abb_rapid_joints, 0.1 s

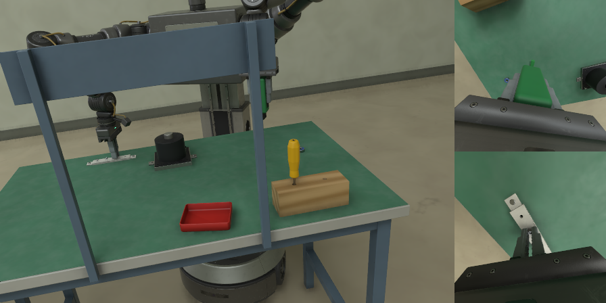R joints 97 37 -125 127 -61 -13 -108, 393 -265 24, 0 0 -100, 98 21 0, 8. L joints 134 48 -122 134 -72 22 -9, 395 317 242, 0 0 -100, 0 -100 0, 42. Torso joints 765. Base. Camera 1483 614 575, -85 -33 -41, -32 94 -10
T_ROB_R: MoveAbsJ [97.2,37.4,-125.2,127.1,-61.2,-13.2,-107.6], vmax, fine, tool0;
T_ROB_R: g_MoveTo 7.7;
T_ROB_L: MoveAbsJ [133.7,47.9,-122.2,133.8,-71.8,21.6,-8.7], vmax, fine, tool0;
T_ROB_L: g_MoveTo 41.8;
Set_torso [765.3];
Set_base [0.0,0.0,0.0];

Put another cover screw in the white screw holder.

T_ROB_R: MoveAbsJ [97.1,37.3,-125.2,127.0,-61.2,-13.2,-107.6], vmax, fine, tool0;
T_ROB_R: g_MoveTo 17.7;
T_ROB_L: MoveAbsJ [133.8,47.8,-122.2,133.8,-71.9,21.8,-8.7], vmax, fine, tool0;
T_ROB_L: g_MoveTo 30.1;
Set_base [0.1,0.0,0.0];
